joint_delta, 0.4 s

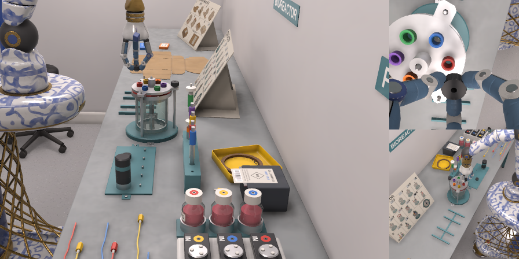R joints -5 10 19 122 -5 49 -137, 392 133 245, 0 -1 -100, -96 28 -1, 21, tips 0 -19 146, 16 9 146, -16 9 147. Torso joints 578. Base. Camera 705 -1297 668, -7 91 -41, 100 9 3

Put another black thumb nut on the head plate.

R469588589439436494217486t500512495i484492492m515490491 B500500500
